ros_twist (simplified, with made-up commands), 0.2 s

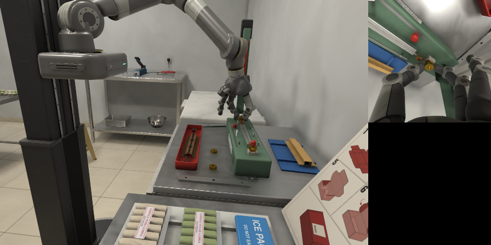R 643 152 102, 22 21 -95, -64 77 2, 23, tips 0 -25 176, 30 96 176, 0 21 178, -30 98 176. Base. Camera 499 -794 366, -10 94 -32, 99 11 3

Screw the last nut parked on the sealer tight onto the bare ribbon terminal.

twist: {linear: {x: 0.000, y: 0.000, z: 0.000}, angular: {x: 0.00, y: 0.00, z: 0.00}}
gripper: {position: 0.024}
thumb: {thumb_x: 0.000, thumb_y: 0.000, thumb_z: 0.000}
index: {index_x: 0.000, index_y: 0.078, index_z: -0.041}
middle: {middle_x: 0.000, middle_y: 0.008, middle_z: 0.000}
ring: {ring_x: 0.000, ring_y: 0.071, ring_z: -0.041}
cmd_vel: {linear: {x: 0.000, y: 0.000}, angular: {z: 0.00}}
